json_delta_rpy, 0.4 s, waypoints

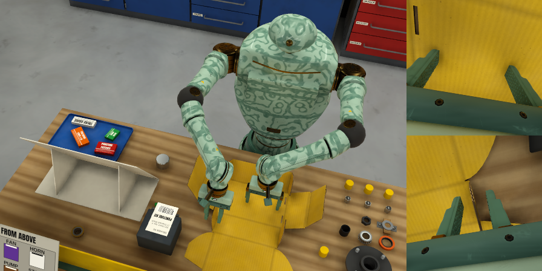R 679 -142 51, 24 -1 -97, -5 -100 0, 35. L 552 14 15, 0 0 -100, -4 -100 0, 100. Base. Camera 1459 7 1359, -65 -16 -75, -25 97 1

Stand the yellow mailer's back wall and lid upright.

{"right": {"position": {"x": 2.3, "y": 0.1, "z": -1.0}, "rotation": {"roll": 0.0, "pitch": -0.5, "yaw": 0.0}, "grip": 0.00}, "left": {"position": {"x": -1.8, "y": 1.9, "z": -14.5}, "rotation": {"roll": -0.3, "pitch": 0.7, "yaw": -0.7}}, "base": {"forward": 0.1, "left": 0.0, "turn_left": 0.0}}
